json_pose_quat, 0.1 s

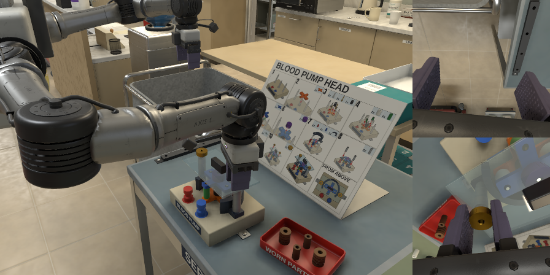R 442 -520 135, 0 0 -100, 18 98 0, 25. L 519 -8 250, 0 0 -100, 0 -100 0, 94. Base. Camera 156 -1045 563, 33 81 -48, 92 -38 -1
{"right": {"position": [0.442, -0.520, 0.135], "rotation": [0.001, -0.091, -0.996, -0.001], "gripper": 0.025}, "left": {"position": [0.519, -0.008, 0.250], "rotation": [0.000, -1.000, 0.000, 0.001], "gripper": 0.094}, "base": [0.000, 0.000, 0.000]}

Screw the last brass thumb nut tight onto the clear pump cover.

{"right": {"rotation": [0.000, -0.335, -0.942, -0.001], "gripper": 0.000}, "left": {"position": [0.520, -0.008, 0.250]}}
